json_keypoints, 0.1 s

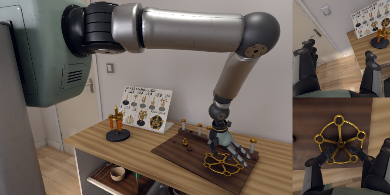R 400 -579 878, 23 -14 -96, -43 -90 3, 38, tips 0 -28 145, 23 103 129, 0 27 147, -23 103 129. L 424 410 1218, 89 -24 -38, -40 -81 -44, 126, tips 0 76 145, 23 -74 147, 0 -74 147, -23 -74 147. Base. Camera -352 -468 1345, 92 29 -26, 29 -96 -3
{"right": {"points": [372.5, -561.5, 993.4, 412.1, -552.6, 876.9, 387.5, -604.7, 878.8], "thumb": [0.0, -28.3, 145.1], "index": [23.0, 102.6, 129.2], "middle": [0.0, 27.1, 146.6], "ring": [-23.0, 102.5, 129.1]}, "left": {"points": [316.9, 438.2, 1263.5, 395.0, 351.0, 1185.9, 453.3, 468.9, 1249.5], "thumb": [0.0, 75.7, 144.9], "index": [23.0, -74.1, 146.5], "middle": [0.0, -74.1, 146.5], "ring": [-23.0, -74.1, 146.5]}, "base": [0.0, 0.0, 0.000]}

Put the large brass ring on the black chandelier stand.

{"right": {"points": [372.5, -560.8, 974.5, 411.7, -553.0, 858.0, 388.1, -602.9, 859.8], "thumb": [0.0, -26.3, 145.1], "index": [23.0, 102.9, 128.9], "middle": [0.0, 25.1, 146.7], "ring": [-23.0, 102.7, 128.7]}, "left": {"points": [316.8, 438.3, 1263.5, 394.9, 351.0, 1186.0, 453.1, 469.0, 1249.5]}, "base": [0.1, -0.1, 0.000]}
